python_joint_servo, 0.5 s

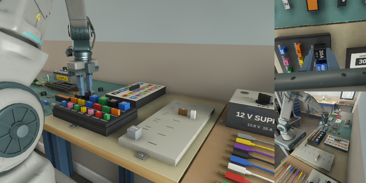R joints -15 26 25 109 -14 49 136, 450 266 67, 0 0 -100, 100 1 0, 27. Torso joints 475. Base. Camera -12 -294 275, 79 54 -29, 57 -82 0
arm.servo_j([-0.256, 0.445, 0.429, 1.895, -0.242, 0.849, 2.371])
arm.gripper.move(0.027)
torso.move(0.475)
base.move(0.000, 0.000, 0.000)

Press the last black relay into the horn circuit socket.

arm.servo_j([-0.272, 0.487, 0.409, 1.908, -0.263, 0.802, 2.387])
arm.gripper.move(0.000)
